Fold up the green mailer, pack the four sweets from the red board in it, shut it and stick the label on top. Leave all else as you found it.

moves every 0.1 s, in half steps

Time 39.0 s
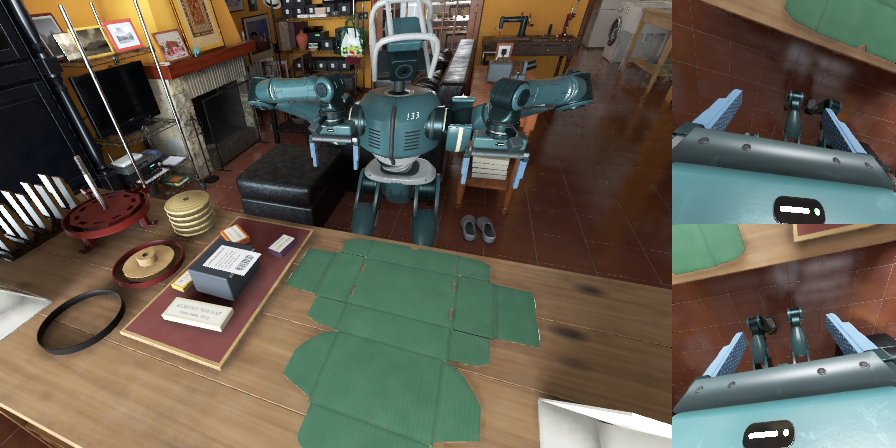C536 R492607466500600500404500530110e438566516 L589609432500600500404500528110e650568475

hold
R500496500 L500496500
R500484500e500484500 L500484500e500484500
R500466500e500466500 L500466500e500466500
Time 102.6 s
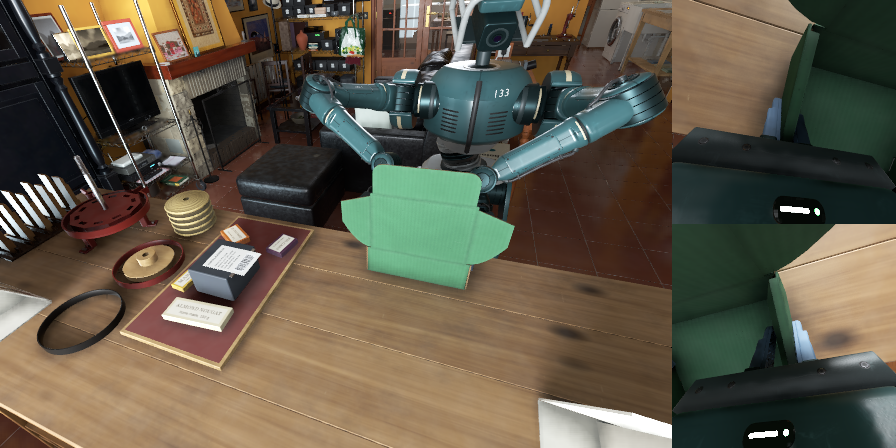C536 R516642413486591462407501537023e482562488 L570647396487591462405500532009e640556413

R496504498
R496504500
R496504500
hold
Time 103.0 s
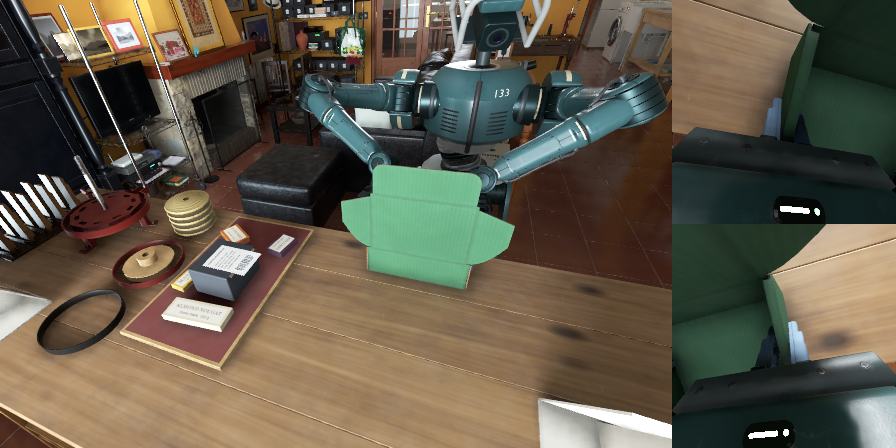C536 R515642414486591461407502537015e481562489 L570647396487592462405501532009e640556413

R500506500
hold
hold
R503516497503500499497
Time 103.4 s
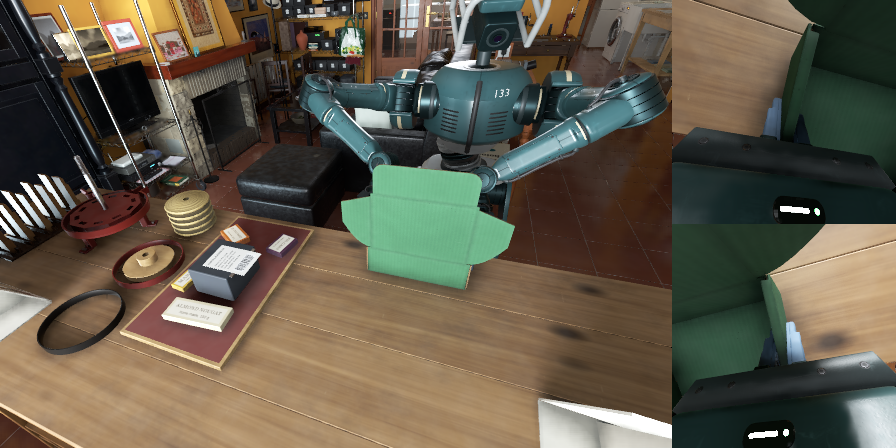C536 R514642414485591462407500536009e481562489 L570647396487592462405501532009e640556413

R503528497
R503538497
R503550499501502498507
R503558499502502496507
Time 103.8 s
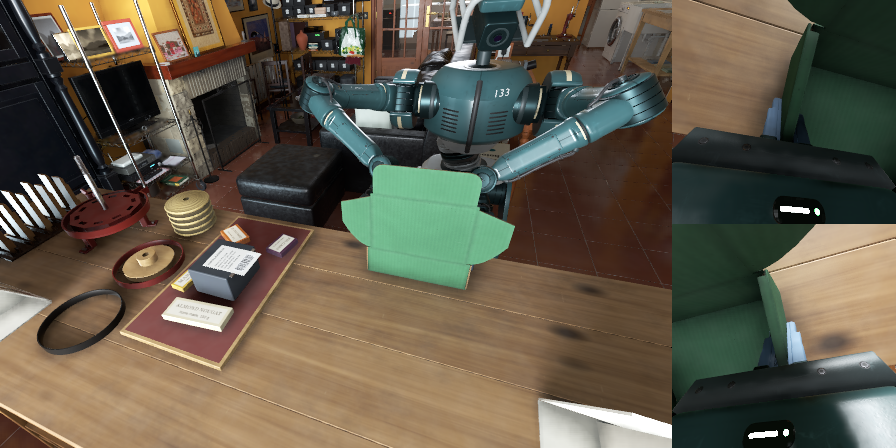C536 R514644414484591461407499536010e481563488 L571647396487592462405501532009e640556413

R503552499502502496507
R503542499
hold
hold
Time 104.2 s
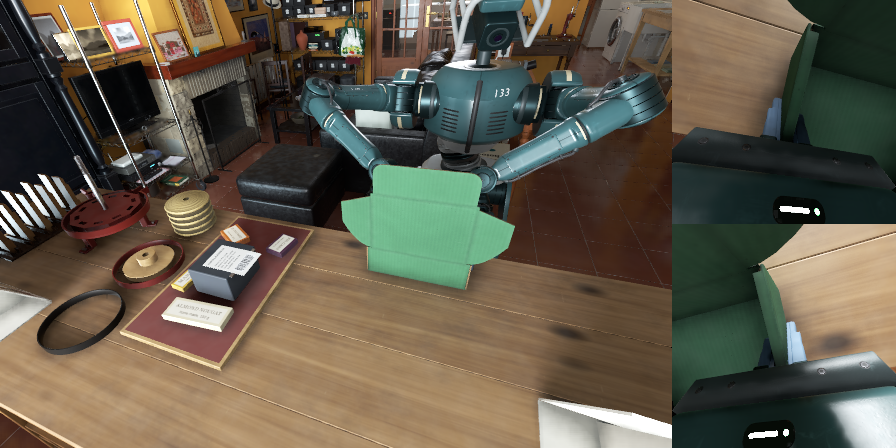C536 R514647414485591462407500537010e481565487 L571647396487592462405501533009e640556413

hold
R503538497500500500500
hold
hold
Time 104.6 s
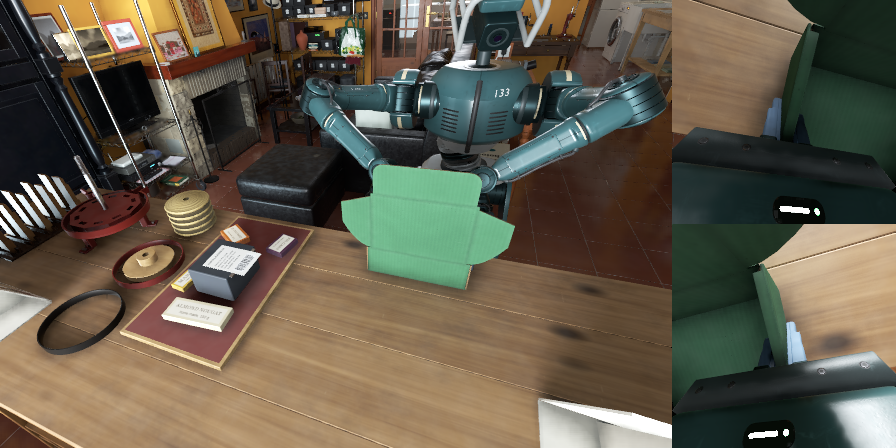C536 R514647414485591462407500537010e481565487 L571647396487592462405501533009e640556413

R502522496 L498512499
R498508495 L494502499499498502500
R482500486498496499500 L479498497499494502500
R461494474498492499500 L460492496499490502500
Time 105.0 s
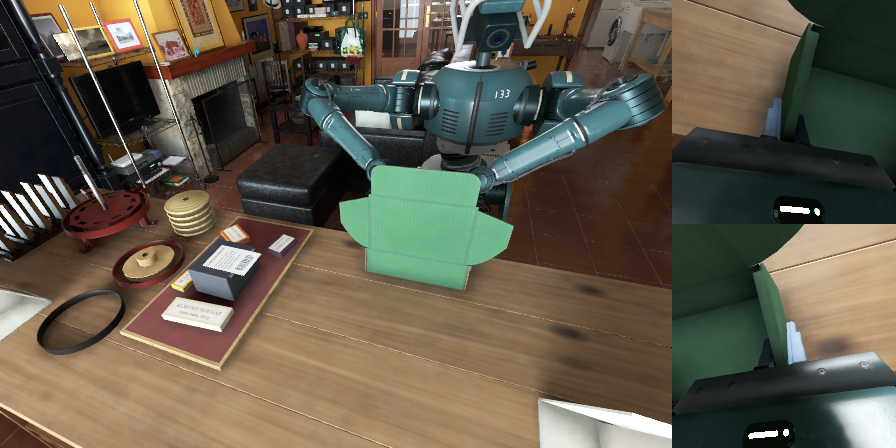C536 R512646412486592462406500534010e481565488 L568646395488591461405500530009e639556414

R441494465498488499500 L442492498500486500500
R429494458498484499500e486520516 L431494498502482501500
R423498456498484499500e489526510 L425500498504480502500
R423500456497484501500 L425502498504482502500
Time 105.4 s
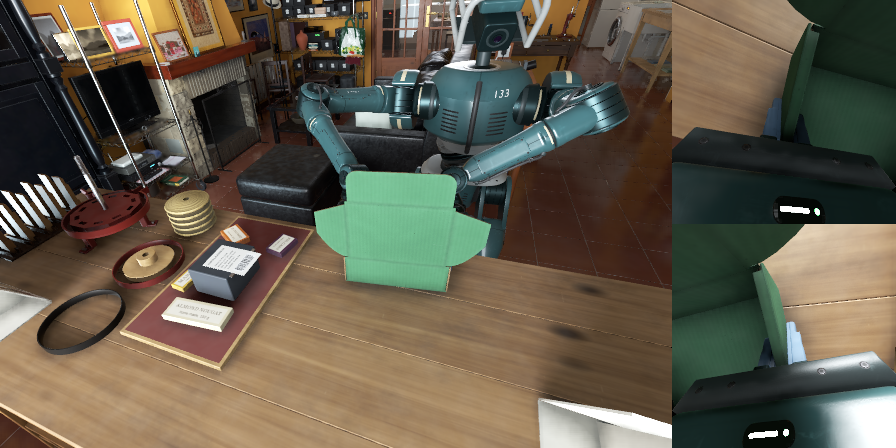C536 R498646406490592461403500524010e478568492 L557645394493591459402501520009e627559416

R429500458497484501500 L428502499501482503500
R436500461497486501500 L435502500501484503500
R457506473498492499500 L454506501502490501500
R480510485498496499522 L475512502504494502523
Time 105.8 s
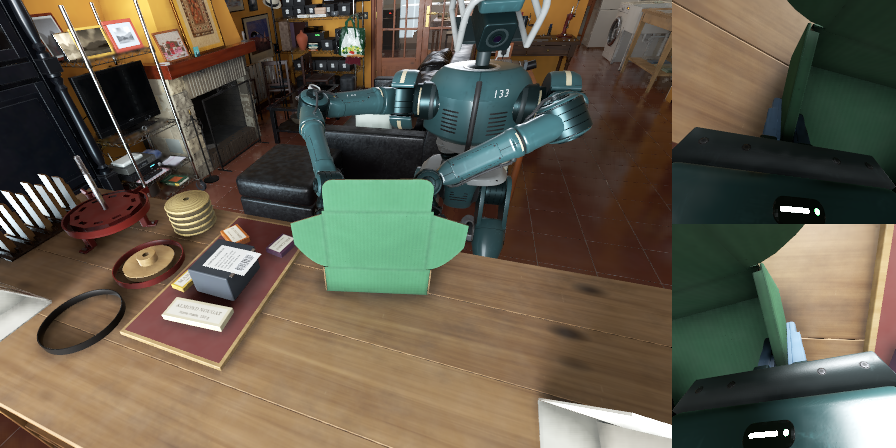C536 R485646399495592461401500514010e478572491 L544646393497591459400501510009e615565421

R495508491
L495506502
hold
hold
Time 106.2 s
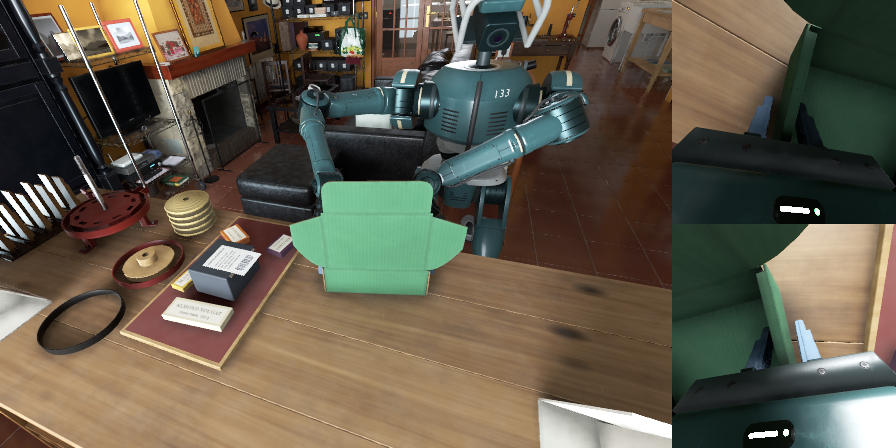C536 R485646398495591460401500513032e478572490 L543646394496592460400500509032e614566421

hold
R500502500 L499502502
R500472509500500500500 L500474511
R502436520 L502438520
R503406528 L504412526498500499500e512436512
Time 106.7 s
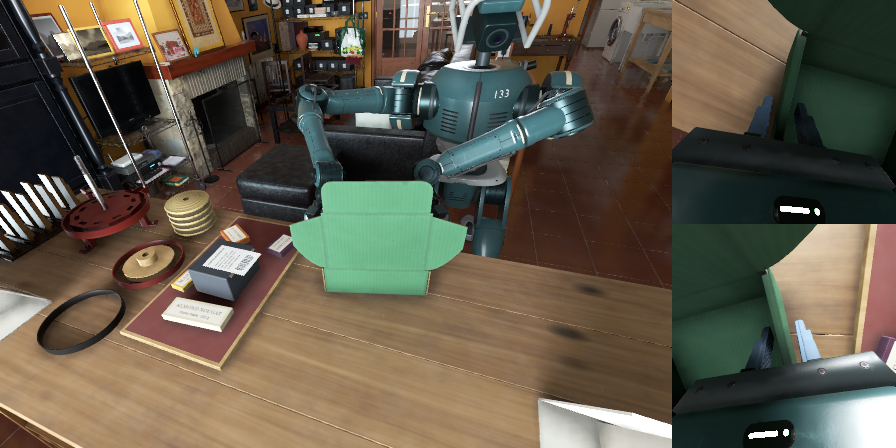C536 R485638401494591460401500514032e477569493 L543638396496591460400500509032e615562421

R499404532499504497540 L508408527e517436512
R478418545503520493540 L527418523504500500500
R455438563506540485540 L556428516509500500500
R430462581509560475500 L593450502514500497500
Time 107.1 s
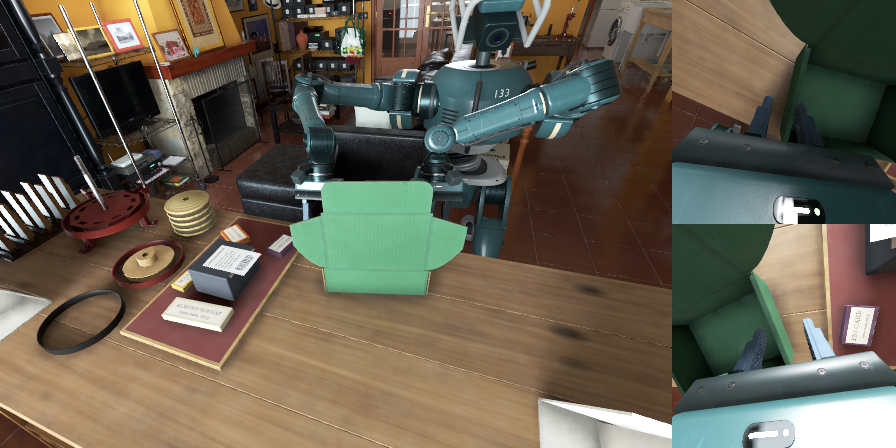C536 R479622412494593463406507533057e474563504 L551621401496593463400500509032e623550422

R412482592509576469500 L617472492520500498500
R401494596511584470500e485510574 L630484487523500497500
R401494596512584473500e490508568 L632484488523500497500e629492484
R402494599511586474500 L634484489521500496500e629496495
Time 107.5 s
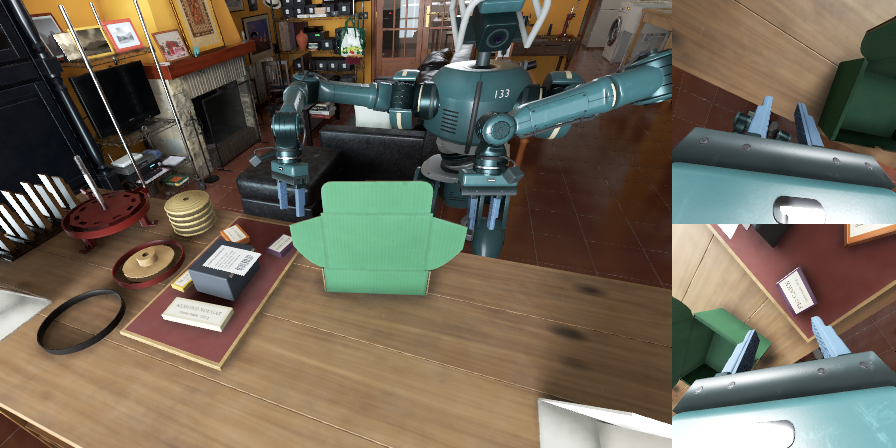C536 R462620430495596472437519576074e471565520 L574618398497597476400500509032e649546416

R402494599512586477500 L632484488521498496500e627504503
R400494598514588478500 L632486488523498497500e624514511
R401494596512588481500 L630484487523500497500e619518517
R403494597514588484500 L629484489520500498500e611522525
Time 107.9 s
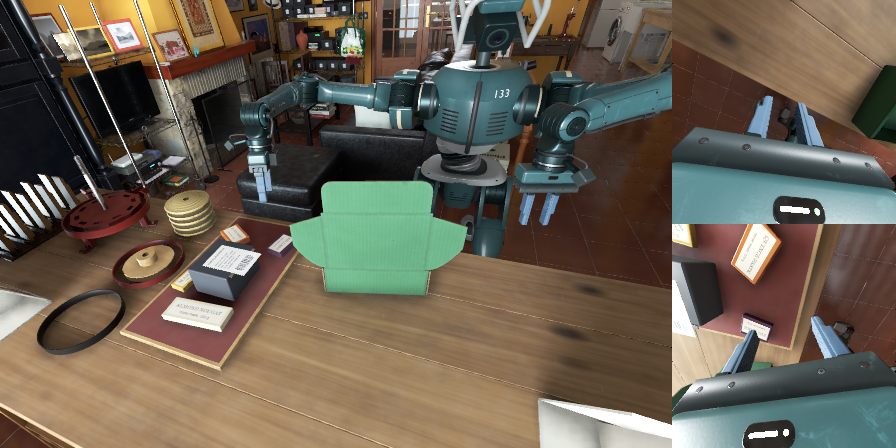C536 R439619454497599484506516598074e470569530 L605613396499600493400500509032e674548418

R402492599515588487500 L618486490519500497500e595522528
R400492598515588491500 L575492494514500497500
R401494596514588493500
R406494590513582495500
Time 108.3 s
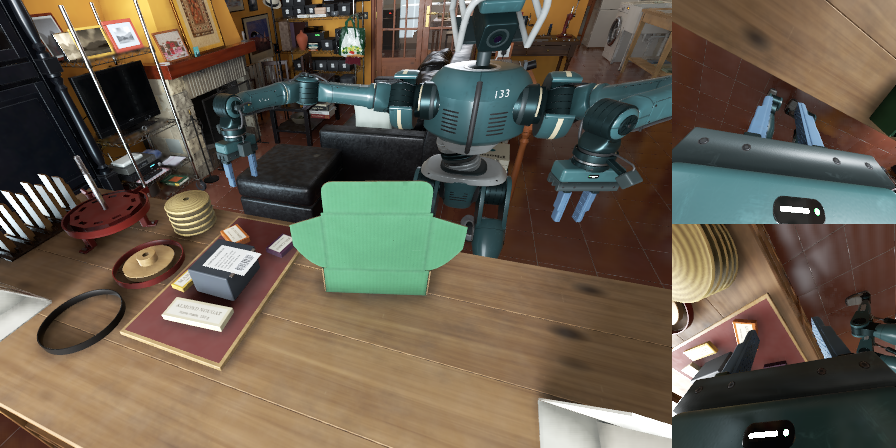C536 R419617475499600495565504576074e470569532 L618612395500600500400500509032e687551422

R421494577512570497500
R454494545507544499500
R482498516
hold
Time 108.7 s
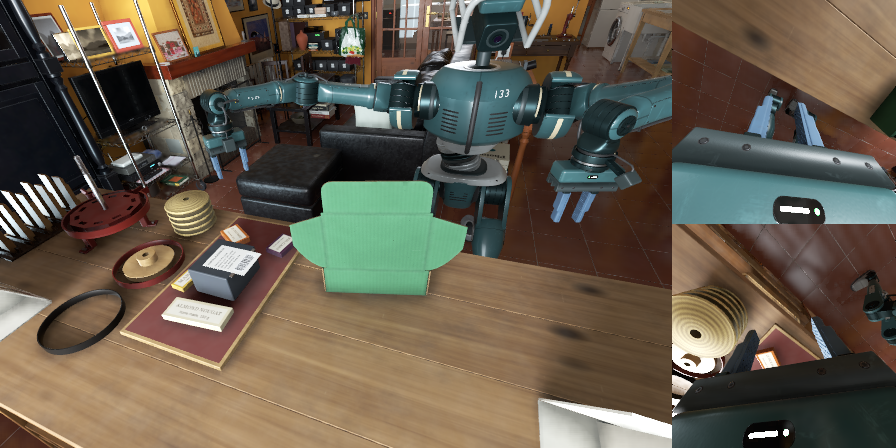C536 R411617483500600499583500556074e470569529 L618612395500600500400500509032e687551422

R499500497502498501500
hold
hold
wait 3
R502498501 L502498501
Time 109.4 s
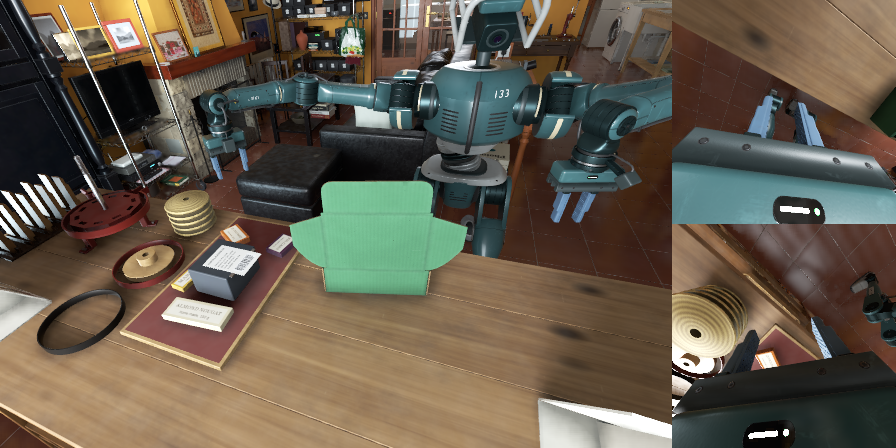C536 R411617483500600500583500557074e470568528 L618612395500600500400500509032e687551422

hold
hold
hold
hold
B500498503
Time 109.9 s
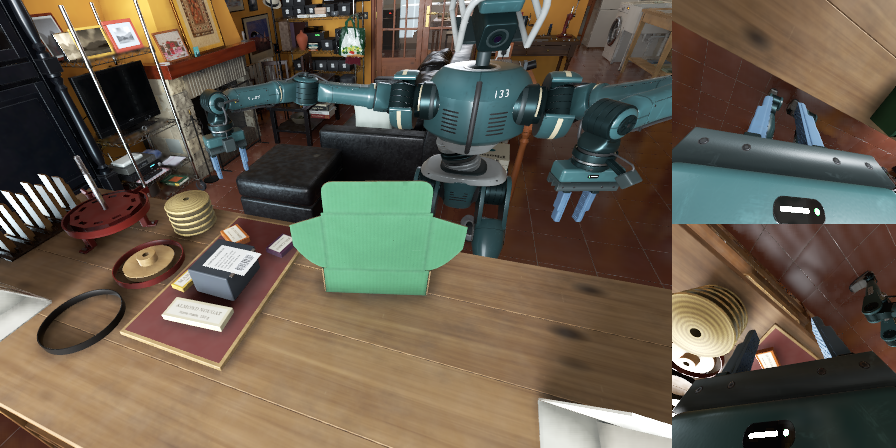C536 R411616483500600500582500557074e470568528 L618612395500600500400500509032e687551422

B500494509
B500489516
L499500502 B500484523
B500480529
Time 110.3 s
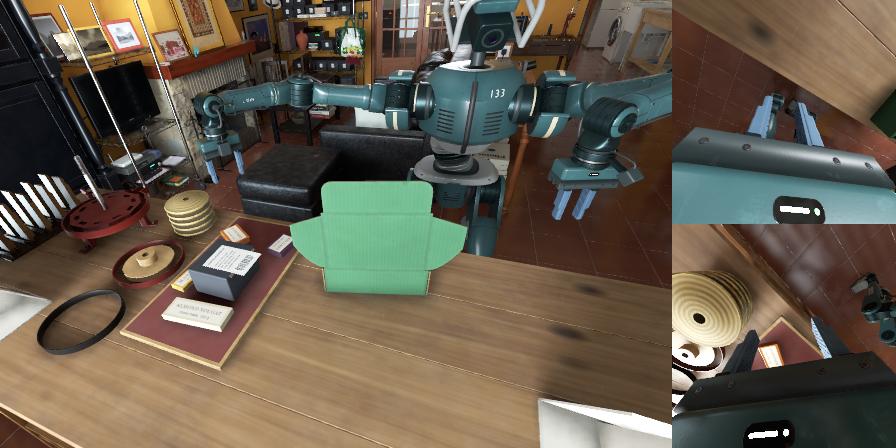C536 R409616477500600500580500560074e466568524 L619612397500600500400500505032e687551427

L500500500 B501476535
B501473541
B501469545
B501467549
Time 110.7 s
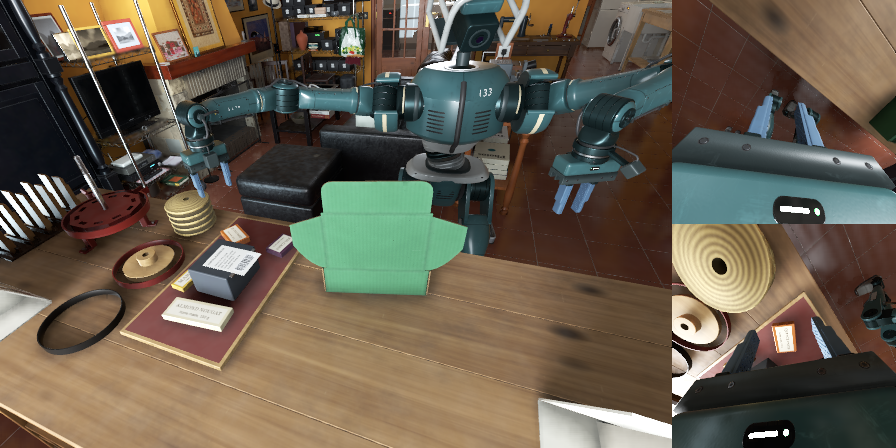C536 R404616455500600500571500570074e456568512 L623612404500600500400500491032e687551440

B501465552
B501463555
B502462557
B502461558
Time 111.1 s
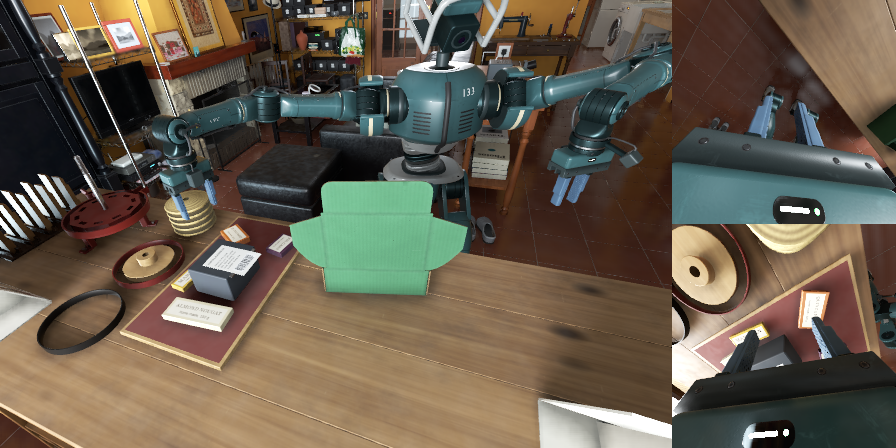C536 R402616428500600500559500581074e444568493 L626611413500600500403500475032e683551459

B502461559
B501461558
B502462556
B502464554
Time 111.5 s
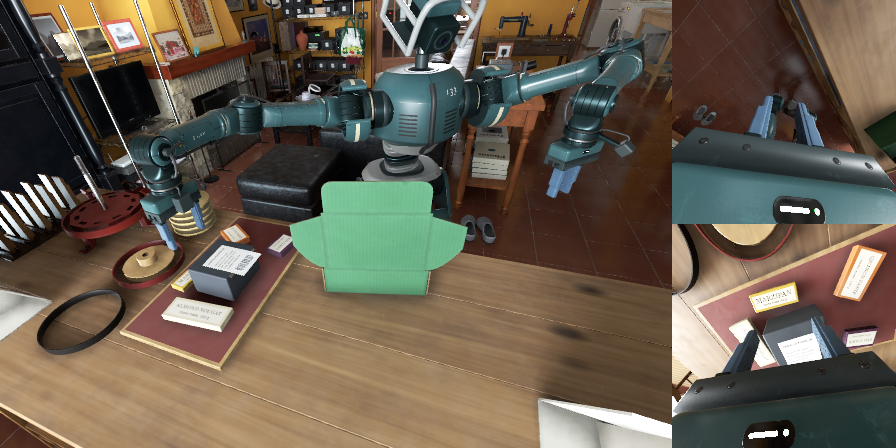C536 R404616400500600500545500589074e435568470 L628611422500600500409500459032e676551477

B501466551
B501468547
B501471542
B501475537
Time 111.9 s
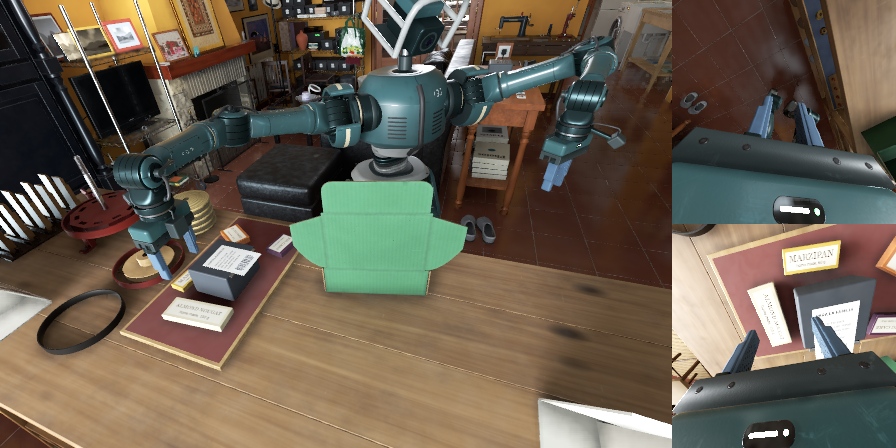C536 R409616377500600500532500595074e430568451 L628612430500600500415500448032e668551492

B500479532
B500483526
B500487519
B500491513
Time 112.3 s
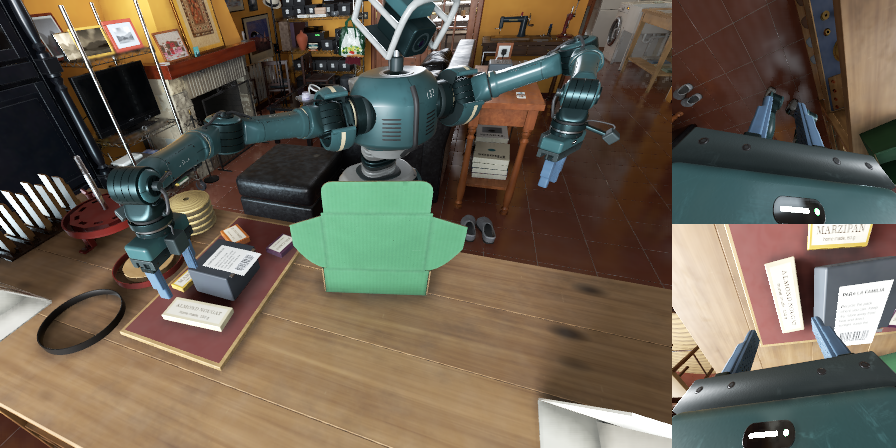C536 R413616366500600500526500597074e429568440 L627612434500600500419500442032e663551499

hold
hold
hold
hold
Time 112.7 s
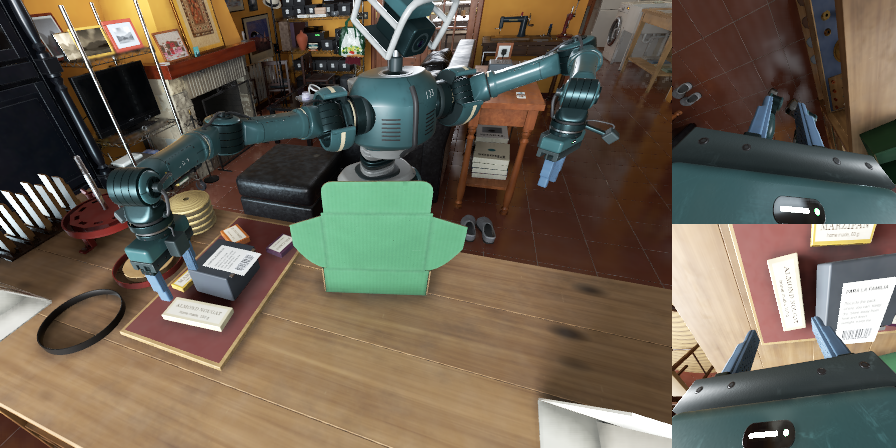C536 R414616365500600500525500597074e428568438 L628612434500600500419500441032e662551500

hold
R496536509500502500495
R493570516
R489592519500502500500
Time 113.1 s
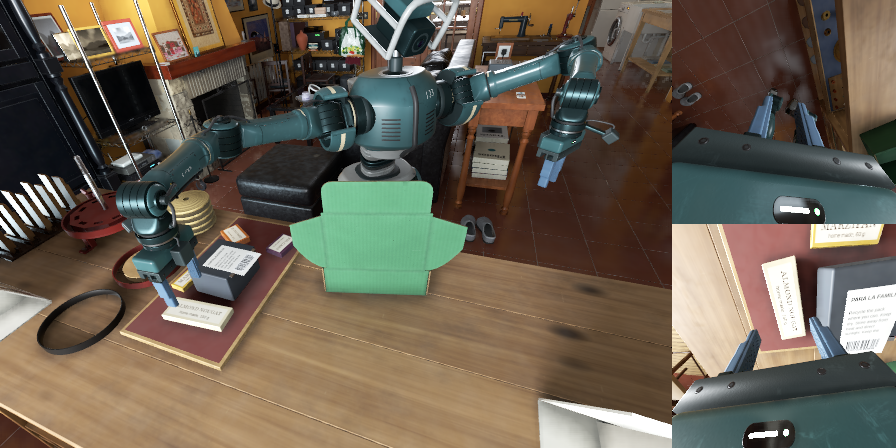C536 R413626368500600500526500597069e426571440 L628612434500600500419500441032e662551500

R493590516498502499500
R494578513
R497562507
R499552502
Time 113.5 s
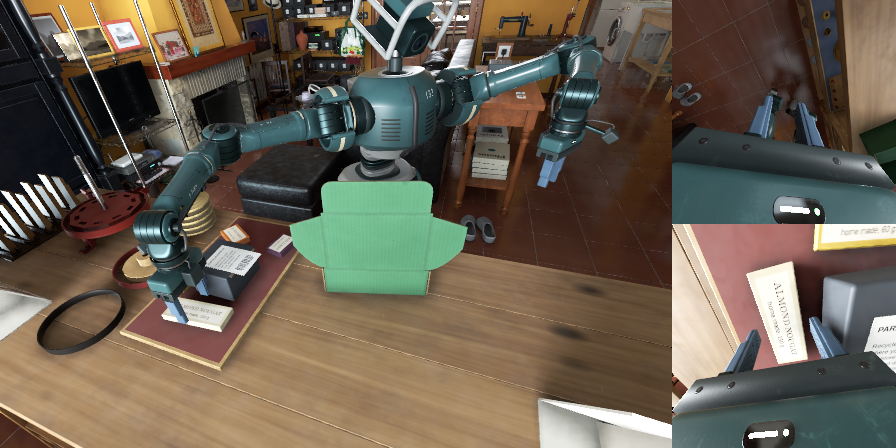C536 R411641370500600500527500596069e424576443 L628612434500600500419500441032e662551500

R500548500
R501530498
hold
hold
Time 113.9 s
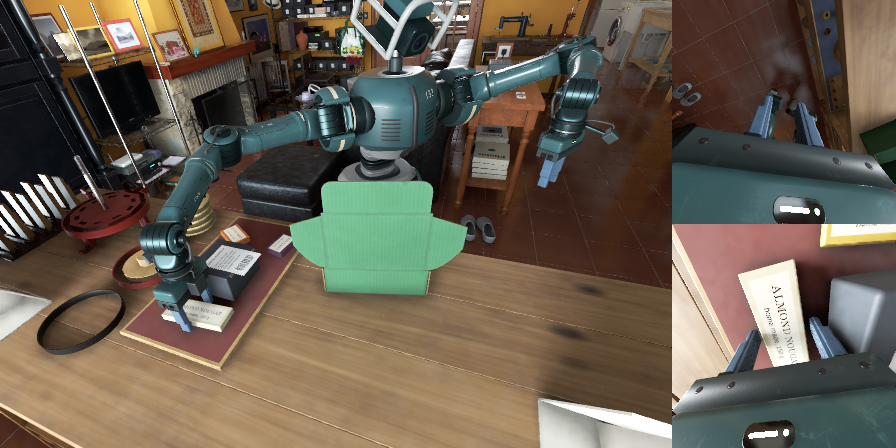C536 R412646370500600500527500596069e424577442 L628612434500600500419500441032e662551500

R500498500500500500482
hold
hold
hold
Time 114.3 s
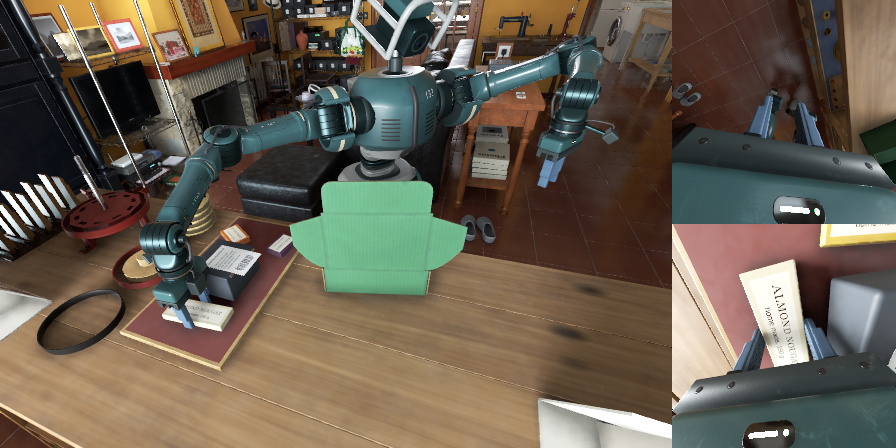C536 R412646370500600500527500596054e424577442 L628612434500600500419500441032e662551500

R500496500
R500478500
R500452500500500500497
R500424500
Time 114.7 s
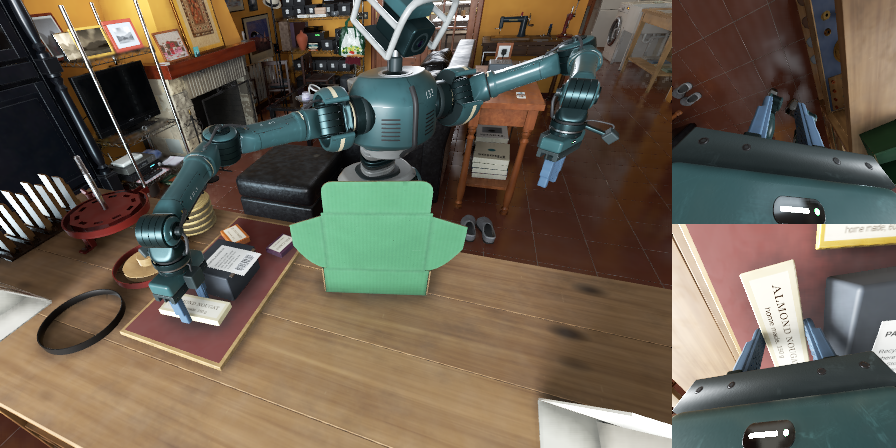C536 R411640370500600500527500596054e424577443 L627612434500600500419500441032e662551500

R500406500
R500402500
R500414500
R500448500
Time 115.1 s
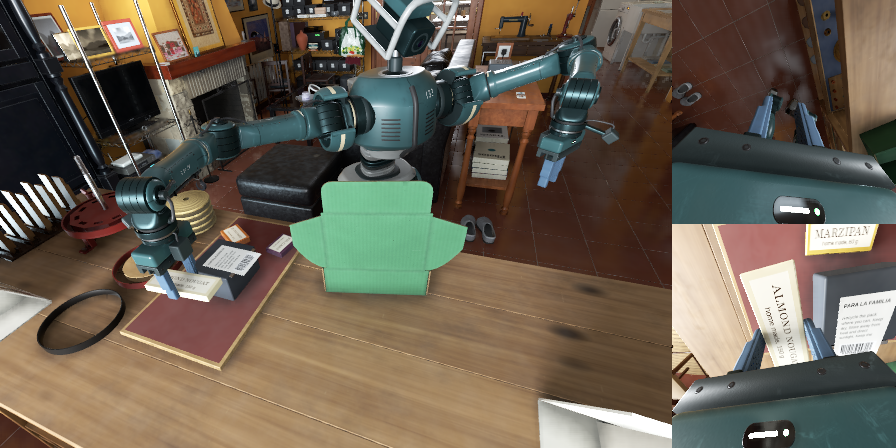C536 R412621370500600500527500596054e424573443 L628612434500600500419500441032e662551500

R500482500
hold
hold
hold
R530498531
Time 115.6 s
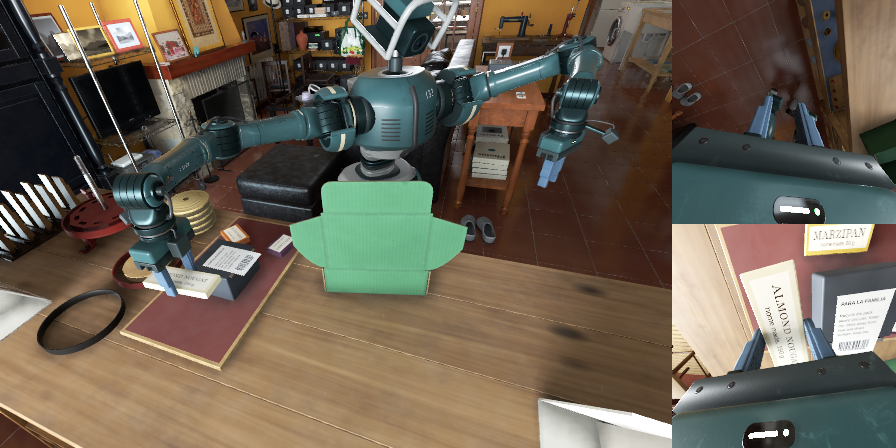C536 R412621370500600500527500596054e424573443 L628612434500600500419500441032e662551500

R560498561500498500500
R579498583500496500500
R591498592500494500500
R601500599501494498500
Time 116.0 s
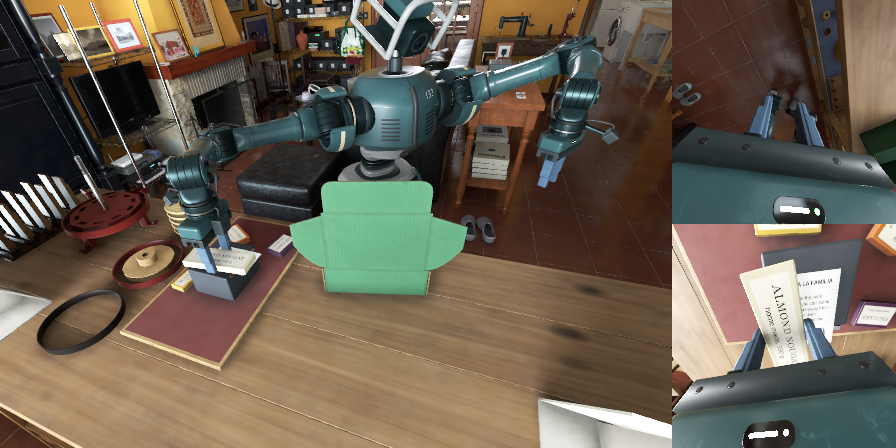C536 R429620387499600499524501597054e416581457 L628612434500600500419500441032e662551500

R603500604501494498500
R606500603501492498500e490540544
R609500596503492499500
R620500581503494499500
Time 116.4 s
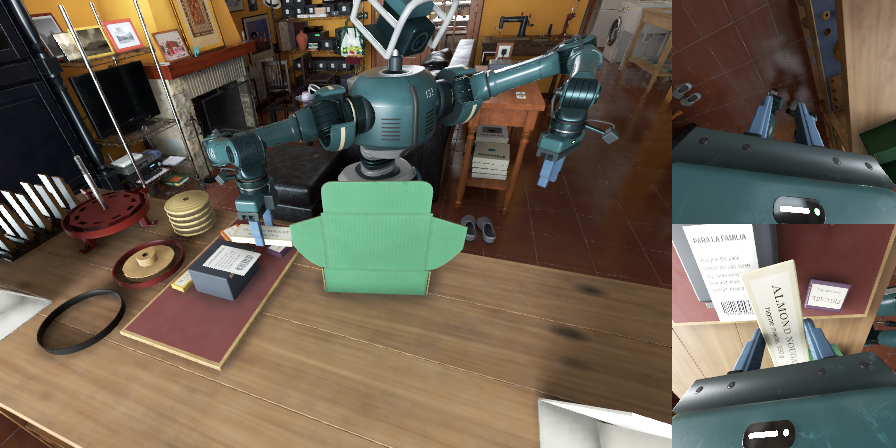C536 R452620407499600499519501598054e413589466 L627611434500600500419500441032e662551500

R629502563503494499500
R638500534501492498500
R642500505501492498500
R642502484503494499500
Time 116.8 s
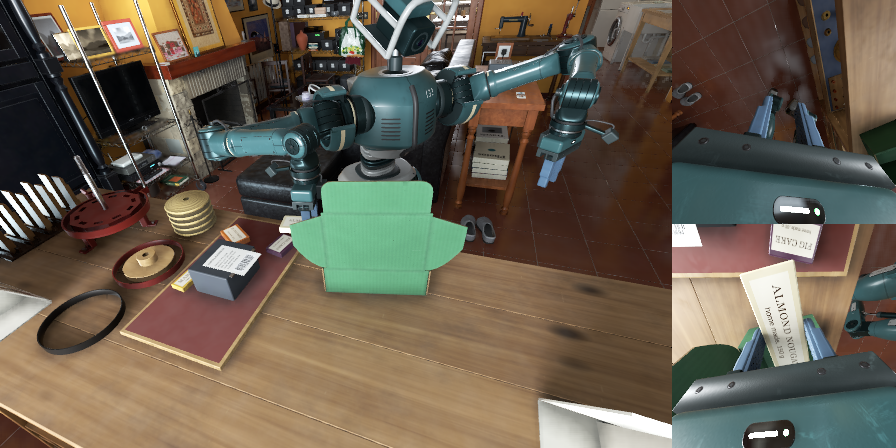C536 R480620411499600499514501599054e417579455 L627612434500600500419500441032e662551500

R644502469503494497500e580412382
R633512465502494496500e589422397
R617532466501496498500e591448411
R585560476501496498500e573482434
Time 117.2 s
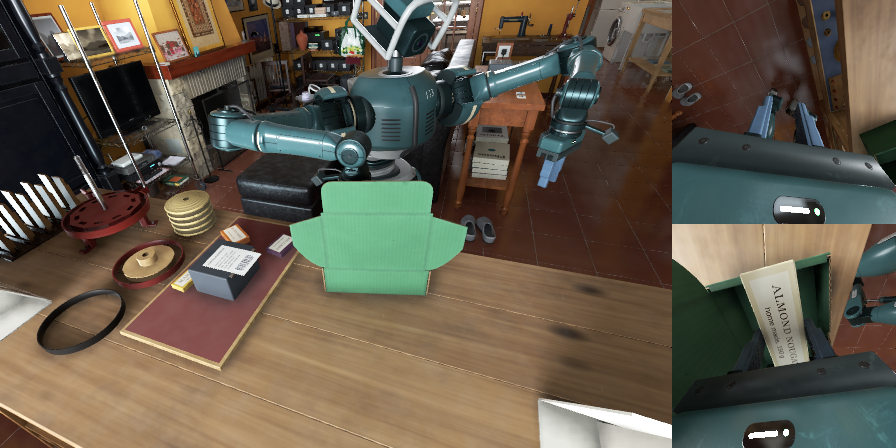C536 R505625404499600500510500599054e434564433 L628612434500600500419500441032e662551500

R545586487e542512459
R514594497e518522479
R502588501
R502568501
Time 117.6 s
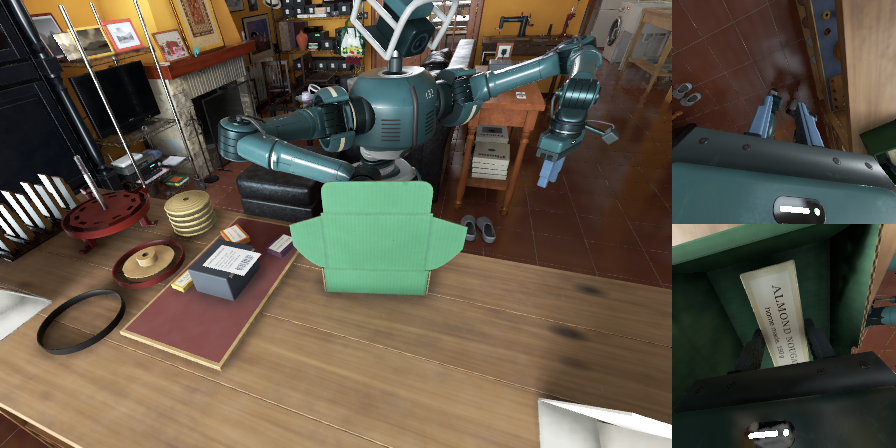C536 R509641403500600500509500600054e441567426 L627612434500600500419500441032e662551500

R500548500
R500530500498500499515
hold
R500502500500500500500
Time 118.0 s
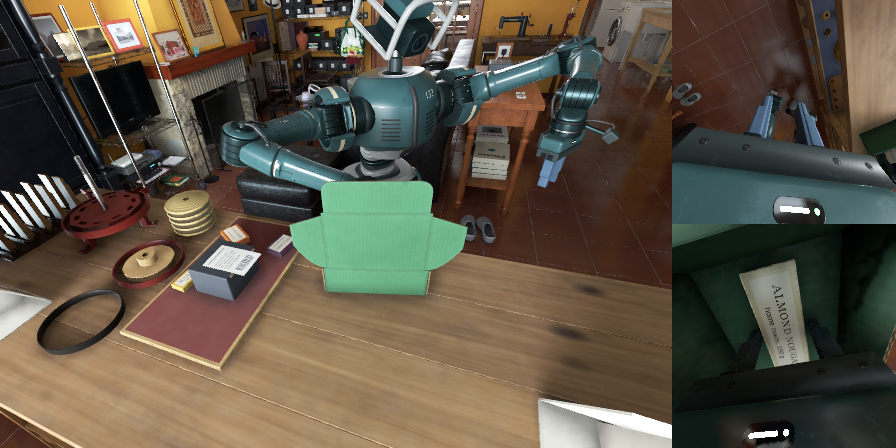C536 R509648403500600500509500600068e441570425 L628612434500600500419500441032e662551500

hold
R500480500
R500442500
R500410500
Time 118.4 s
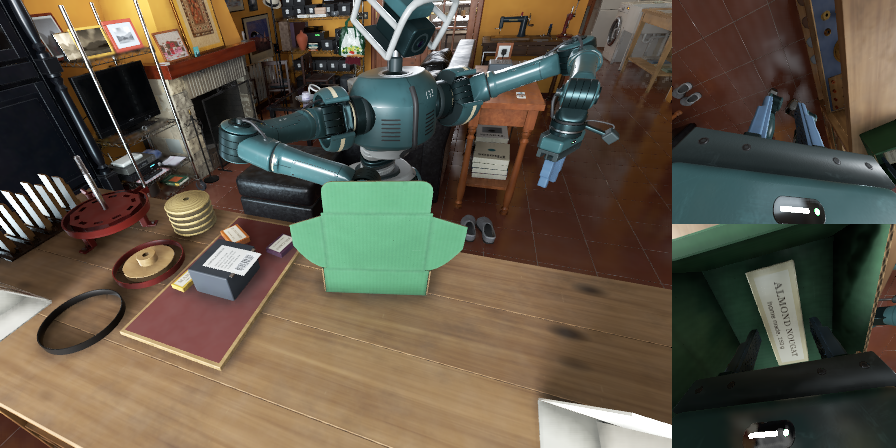C536 R509640403500600500510500600069e441568426 L628612434500600500419500441032e662551500

R497396501
R480402506500490500504e477474527
R447422516500472500500
R413450530500452500500
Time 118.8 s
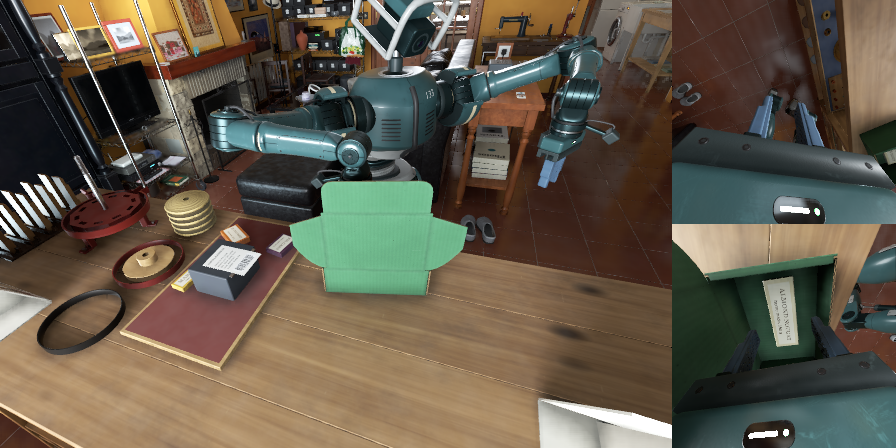C536 R502622406501600500496500600073e434564433 L628612434500600500419500441032e662551500

R392480538501440503500
R384500541501436503500
R379504541499434502500
R377504542499432502500
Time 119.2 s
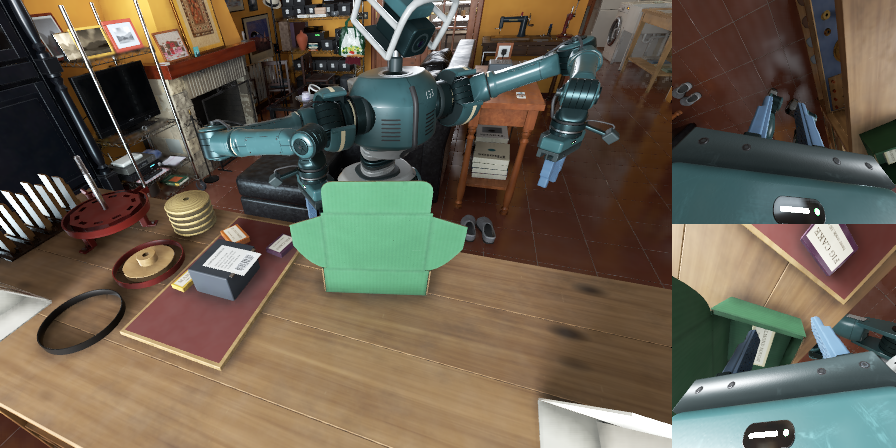C536 R478621415501600499452501588073e418578453 L628612434500600500419500441032e662551500

R379504543501432503500
R383506543501434503500
R386506540501438503500e485550609
R413504530501452503500e493520582
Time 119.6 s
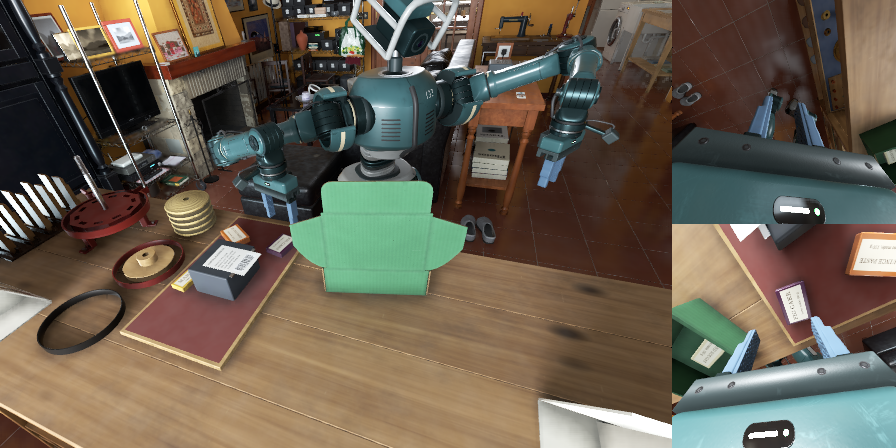C536 R454622424501600500418501557073e412594477 L627611434500600500419500441032e662551500

R454502515501476503500e498502540
Re498496510
hold
hold
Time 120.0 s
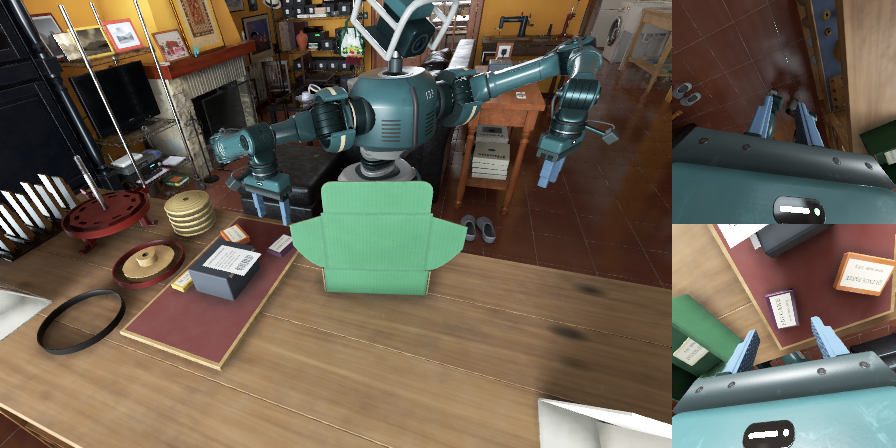C536 R451622425500600500415500552073e411594482 L628612434500600500419500441032e662552500

hold
hold
R502542501e498488519
R504580502e494472533
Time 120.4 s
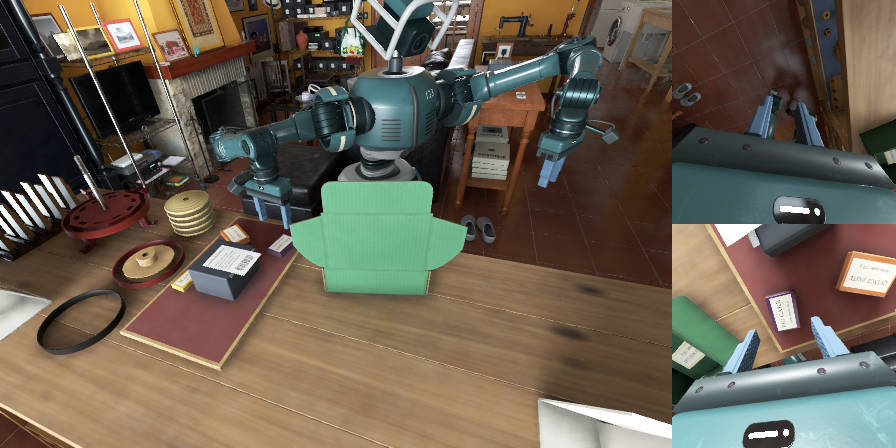C536 R451627425500600500415500552073e411593483 L628611434500600500419500441032e662551500

R504588502
R504574502
R502564501
R500558500
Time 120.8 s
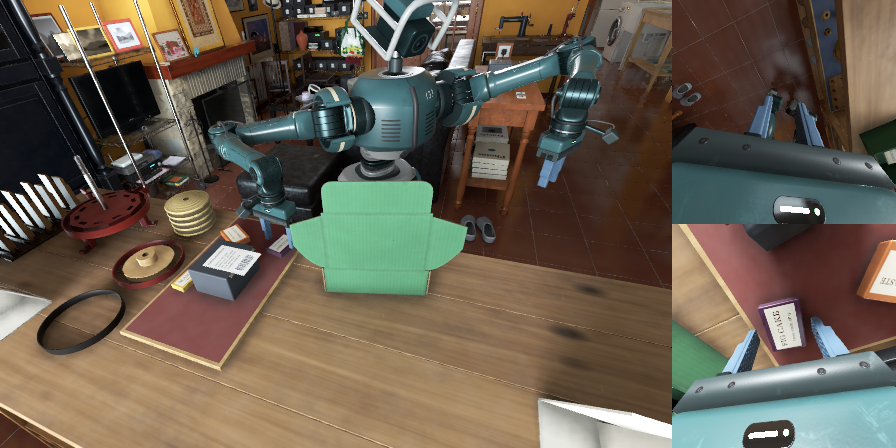C536 R452643425500600500415500552073e411589487 L628612434500600500419500441032e662552500

R500536500
hold
hold
R500498500501500498479
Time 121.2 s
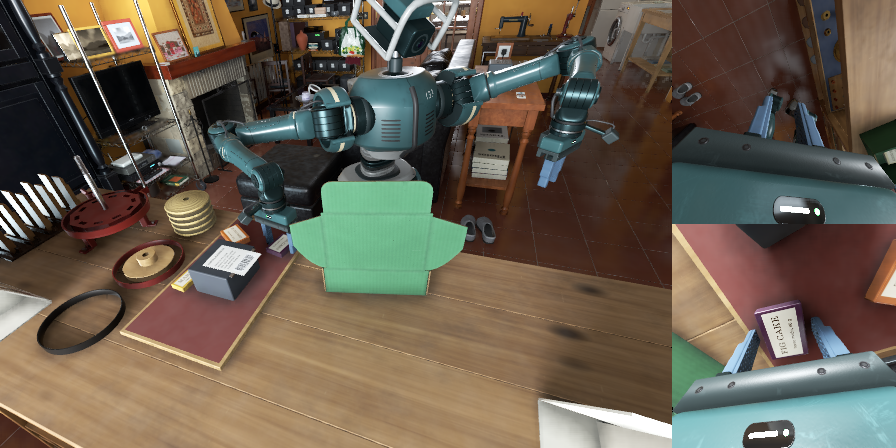C536 R452646425500600500415500552073e411589487 L628612434500600500419500441032e662552500

R500500500
hold
hold
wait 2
R500496500500500500497
